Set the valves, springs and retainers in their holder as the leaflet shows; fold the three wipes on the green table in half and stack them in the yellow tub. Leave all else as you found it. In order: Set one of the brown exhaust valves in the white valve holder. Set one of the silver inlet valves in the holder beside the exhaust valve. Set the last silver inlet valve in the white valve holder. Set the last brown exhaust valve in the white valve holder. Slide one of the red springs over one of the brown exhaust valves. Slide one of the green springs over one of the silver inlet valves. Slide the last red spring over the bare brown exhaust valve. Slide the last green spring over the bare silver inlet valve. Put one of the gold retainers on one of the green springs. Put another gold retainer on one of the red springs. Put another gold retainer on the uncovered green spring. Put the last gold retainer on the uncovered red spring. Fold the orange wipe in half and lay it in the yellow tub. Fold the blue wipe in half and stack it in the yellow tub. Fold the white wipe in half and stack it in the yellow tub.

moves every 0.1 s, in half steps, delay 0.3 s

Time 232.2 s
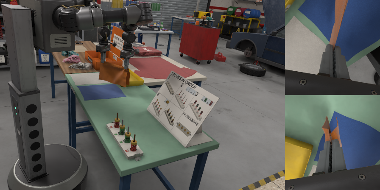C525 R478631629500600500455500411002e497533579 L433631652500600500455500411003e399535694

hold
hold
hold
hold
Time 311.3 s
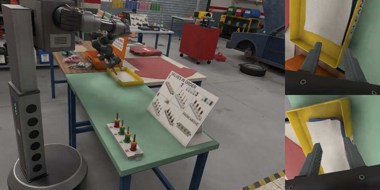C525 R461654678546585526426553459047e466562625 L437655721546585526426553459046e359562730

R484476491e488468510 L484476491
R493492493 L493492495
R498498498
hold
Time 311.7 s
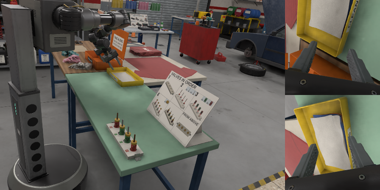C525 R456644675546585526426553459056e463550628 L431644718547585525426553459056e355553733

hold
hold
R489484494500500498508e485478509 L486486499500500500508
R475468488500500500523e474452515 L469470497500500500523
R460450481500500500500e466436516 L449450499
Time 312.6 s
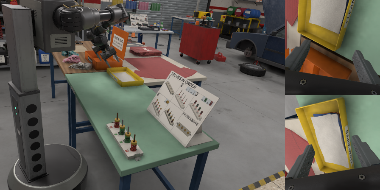C525 R451638672546585526426553459077e458539631 L425638718546585525426553459079e350547735

R460448479498500500505e460442501 L449448497500500500505
R469460485e464456501 L461460499
R480472489e465458498 L473472499
R489486494e475470498 L486486501
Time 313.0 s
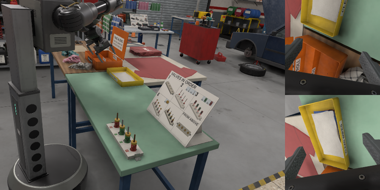C525 R440624667546585527426553459105e448523633 L412625717547585526426553459105e338537737

Re488490500
hold
hold
R500500500
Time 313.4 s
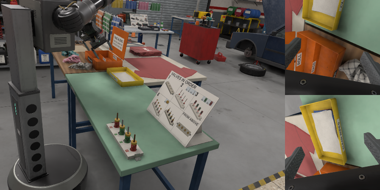C525 R435618664546585526426553458110e441515633 L405618717547585526426553459110e332532738

hold
L500500498
hold
hold
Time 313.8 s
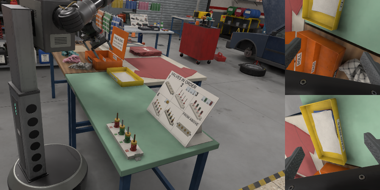C525 R435618665546585526426553458110e441514633 L406618717547585525426553459110e332532738

hold
hold
hold
hold
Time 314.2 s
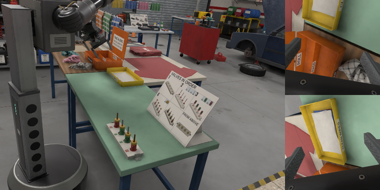C525 R435618665546585526426553458110e441514633 L406619717547585525426553459110e332532738

hold
hold
hold
hold
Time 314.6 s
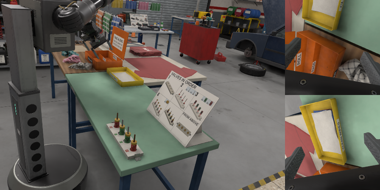C525 R435618665546585526426553458110e441514633 L406618717547585525426553459110e332532738

hold
hold
hold
hold
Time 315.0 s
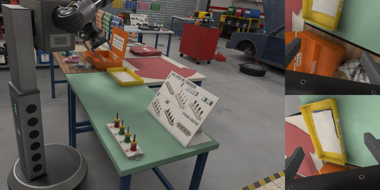C525 R435618665546585526426553458110e441514633 L406619717547585525426553459110e332532738

done
